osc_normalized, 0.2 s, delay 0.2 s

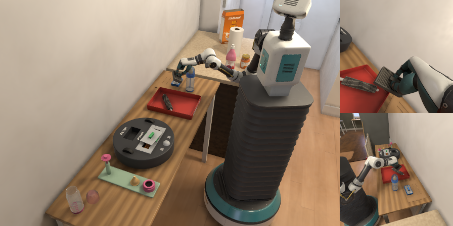R 486 -270 197, 50 0 -87, 87 0 50, 1, tips 15 35 124, 16 58 125, 7 45 62, -10 43 56, -22 42 51. Base. Camera 649 1284 1126, -5 -78 -62, -100 6 1

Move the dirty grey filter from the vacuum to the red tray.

[-0.018, 0.070, -0.095, -0.035, 0.109, 0.160, 1.00, 0.000, 0.000, 0.000, 0.000, 0.000, 0.000, 0.000, 0.000, 0.000, 0.000, 0.000, 0.000, 0.000, 0.000, 0.000, 0.000, 0.000, 0.000]
